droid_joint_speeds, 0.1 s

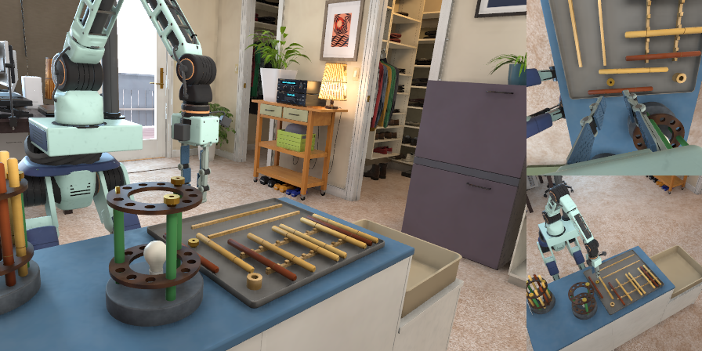R joints -10 33 4 107 -4 39 94, 493 107 854, 1 0 -100, 98 22 0, 39. Torso joints 326. Base. Camera 1232 -363 1131, -71 66 -25, 67 74 7

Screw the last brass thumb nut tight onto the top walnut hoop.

[-0.07, 0.47, 0.00, 0.00, -0.11, -0.43, -0.06, 0.71, -0.001, 0.000, 0.000, 0.00]
